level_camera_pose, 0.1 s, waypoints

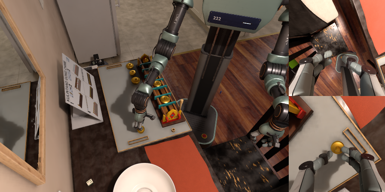R -21 972 582, 0 100 -1, -37 -1 -93, 21, tips 0 -20 146, 12 19 146, -12 19 146. L 538 833 405, 1 100 0, -97 1 25, 24, tips 0 21 145, 12 -20 147, -12 -20 146. Base. Camera 1800, 0 77 63, 100 0 0
R495743395500600499463499407021t500500500i500500500m500500500 L634708351501600500403501525024t500500500i500500500m500500500 B500500500

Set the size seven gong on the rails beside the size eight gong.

R495746395500600499463499407023 Li500499500
